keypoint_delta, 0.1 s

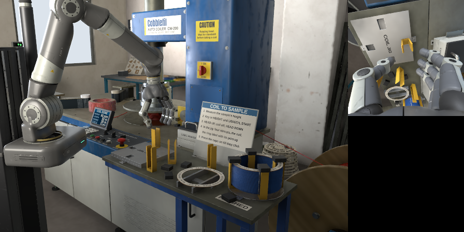R -76 346 1359, 7 100 2, 82 -7 57, 62, tips 0 -43 176, 30 42 178, 0 42 179, -30 42 178. Base. Camera 496, 0 23 97, 100 1 0

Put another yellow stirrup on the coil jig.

R520500463487500512513500482t500500500i500500500m500500500r500500500 B500500500
